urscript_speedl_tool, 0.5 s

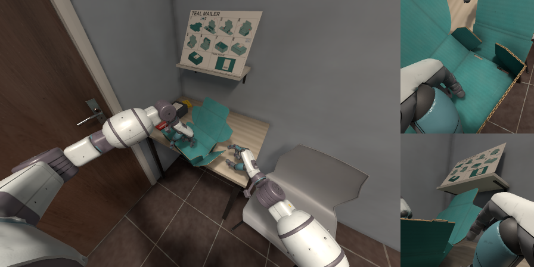R 156 573 436, -56 51 65, 12 -73 67, 32, tips 21 22 153, 21 94 155, 9 54 93. L -106 594 517, -26 96 -8, -91 -27 -31, 68, tips 21 2 153, 21 -118 154, 9 -54 93. Base. Head 18 44. Camera 1425, 0 69 72, 100 0 0

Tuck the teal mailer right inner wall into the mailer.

speedl(in_tool([0.003, -0.022, 0.003, -0.06, -0.09, 0.73]), a=5) # right
rq_move(187) # right
set_thumb([0.000, 0.000, 0.000]) # right
set_index([0.000, 0.000, 0.000]) # right
set_middle([0.000, 0.000, 0.000]) # right
speedl(in_tool([-0.043, 0.028, 0.007, -0.07, -0.02, 0.12]), a=5) # left
rq_move(111) # left
set_thumb([0.000, 0.000, 0.000]) # left
set_index([0.000, 0.000, 0.000]) # left
set_middle([0.000, 0.000, 0.000]) # left
set_base([0.000, 0.000, 0.000])
set_head([0.00, 0.00])
